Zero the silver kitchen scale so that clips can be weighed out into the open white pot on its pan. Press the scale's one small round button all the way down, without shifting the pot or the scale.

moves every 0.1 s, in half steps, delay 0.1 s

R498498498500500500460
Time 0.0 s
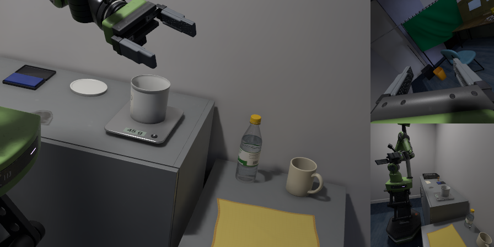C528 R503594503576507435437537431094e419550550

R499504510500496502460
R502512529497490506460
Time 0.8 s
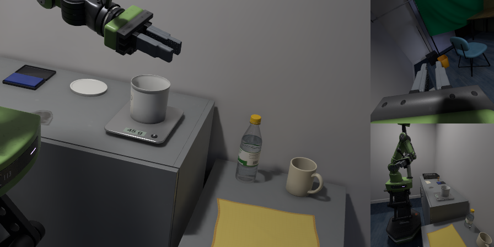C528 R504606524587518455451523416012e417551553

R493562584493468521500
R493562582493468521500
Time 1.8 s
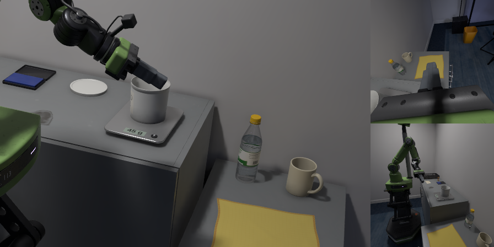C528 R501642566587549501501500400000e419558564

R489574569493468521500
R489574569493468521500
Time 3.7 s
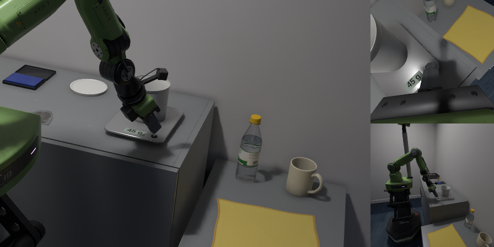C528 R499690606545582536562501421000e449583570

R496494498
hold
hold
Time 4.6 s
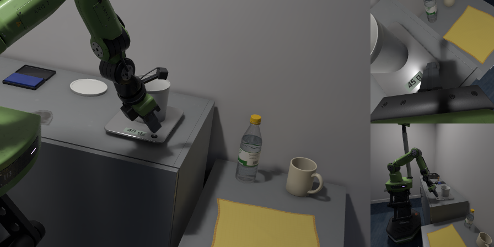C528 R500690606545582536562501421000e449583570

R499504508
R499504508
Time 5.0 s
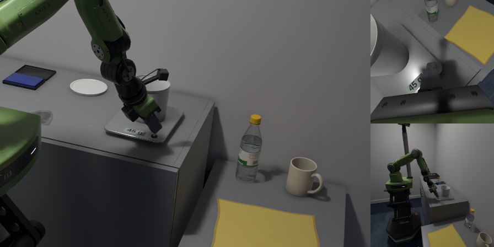C528 R500692608545582536562500421000e449585571

R499504508
R499506506
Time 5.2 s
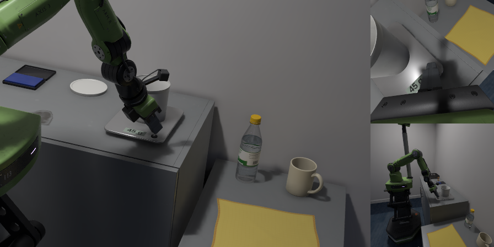C528 R500692609545582536562500421000e449586572

R499506504
R499508504
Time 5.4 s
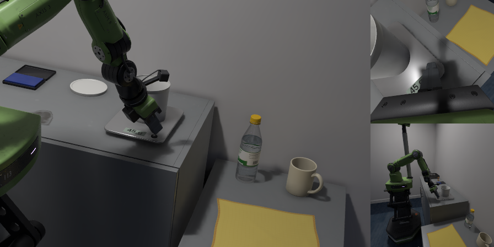C528 R500693610545582536562500421000e450587572

R498508502
R498508500
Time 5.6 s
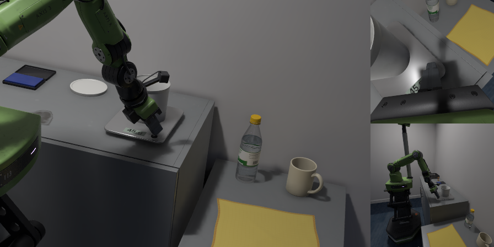C528 R501694611545582536562500421000e450588573

R498506498
R498508498
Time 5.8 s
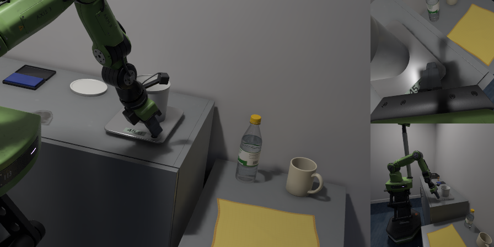C528 R501695611545582536562500421000e450589573

R498510498
R498498500
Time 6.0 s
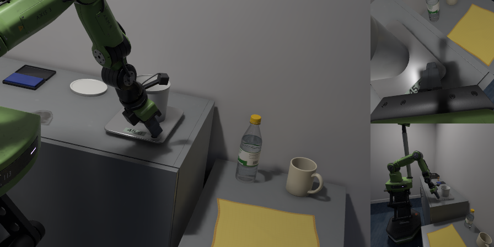C528 R501695611545582536562501421000e450589573

hold
hold
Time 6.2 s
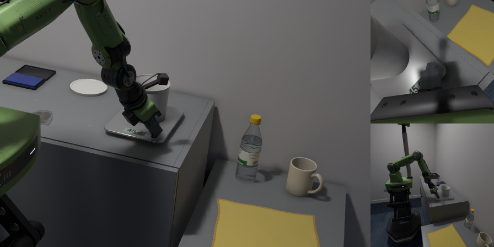C528 R501695611545582536562500421000e450589573

R498498498
hold
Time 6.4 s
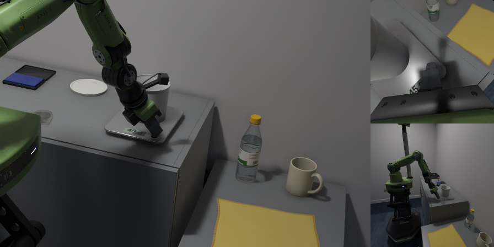C528 R501695611545582536562500421000e450589573

hold
R497478496
R493456493500500500540
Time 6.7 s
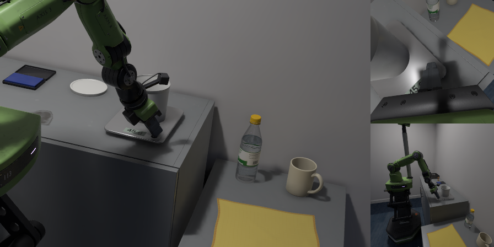C528 R501695611545582536562501421000e450589573

R482432486500500500540
R469420478500500500540
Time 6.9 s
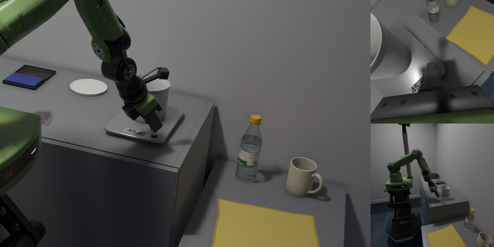C528 R500690610545582536562501421000e449586572

R456410466500500500540
R447412457500500500540
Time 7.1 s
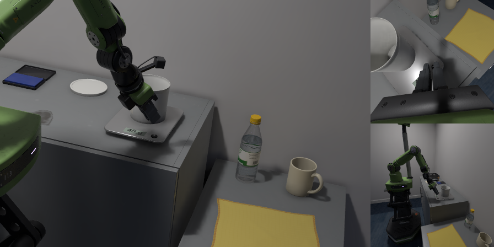C528 R496681608545582536562501422017e446578569

R445422455498500500540
R447436459498500500540
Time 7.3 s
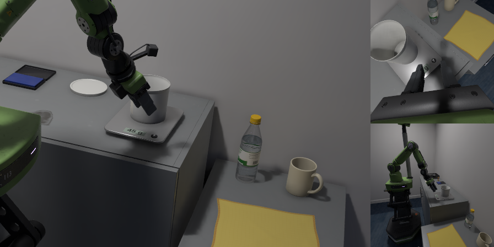C528 R490673603545582536562501422046e441569565

R460454469500500500540
R473472478
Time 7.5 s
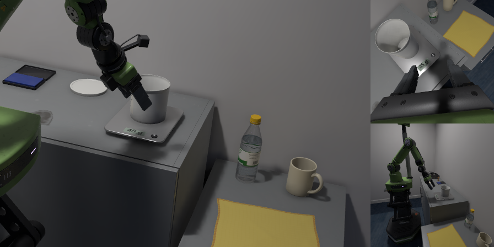C528 R485667599545582536562500422075e436562560

R487486488
R495494495
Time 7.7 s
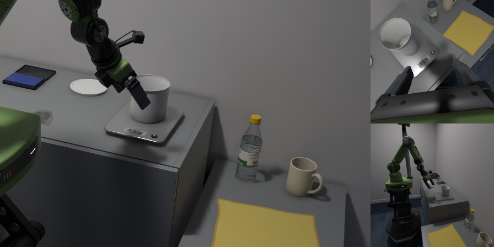C528 R483665597545582536562500422093e434559558

hold
hold
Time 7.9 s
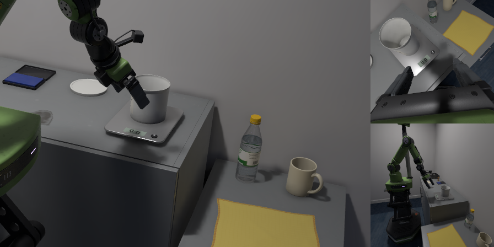C528 R483664597545582536562500422093e433559557

hold
hold
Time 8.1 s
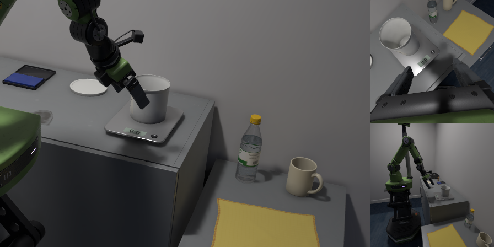C528 R483664597545582536562500422093e433559557

hold
hold
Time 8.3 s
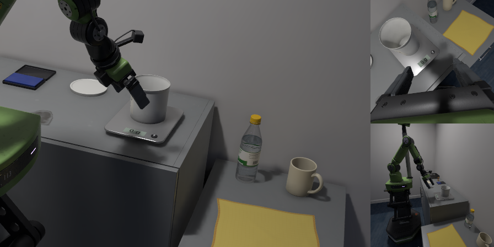C528 R483664597545582536562500422093e433559557

hold
hold
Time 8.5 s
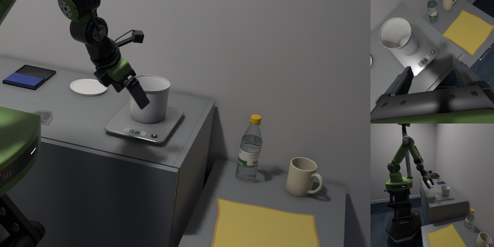C528 R483664597545582536562500422093e433559557

done
